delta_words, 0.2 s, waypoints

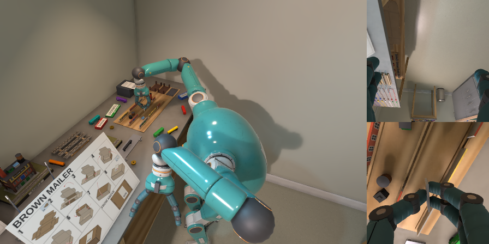R -201 785 1110, 9 100 2, 99 -9 10, 0, tips 0 -8 144, 12 6 146, -12 6 146. L -47 658 334, -9 88 -47, 98 -1 -20, 126, tips 0 75 145, 12 -74 147, -12 -74 147. Base. Camera 866, 4 63 78, 100 -6 0

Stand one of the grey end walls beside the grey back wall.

R left 36 up 1 near 53 ccw 14t500524485i500481490m500481490 L right 0 B500500500
